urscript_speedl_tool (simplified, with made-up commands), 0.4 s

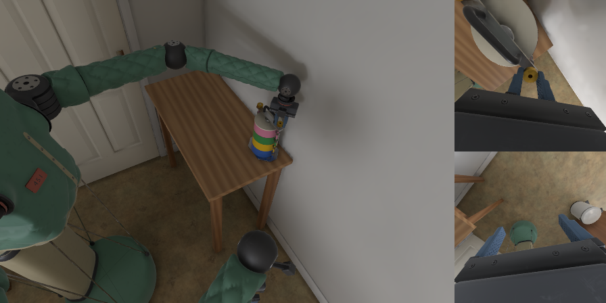R 76 804 204, 0 100 0, 6 0 -100, 110. L 253 866 864, 0 100 0, 92 0 -38, 27. Base. Camera 1129, 1 78 63, 100 -2 0

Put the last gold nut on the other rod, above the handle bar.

right: speedl(in_tool([0.000, 0.000, 0.000, 0.00, 0.00, 0.00]), a=5)
right: rq_move(0)
left: speedl(in_tool([0.001, -0.001, 0.023, 0.00, 0.00, 1.04]), a=5)
left: rq_move(206)
set_base([0.000, 0.000, 0.000])
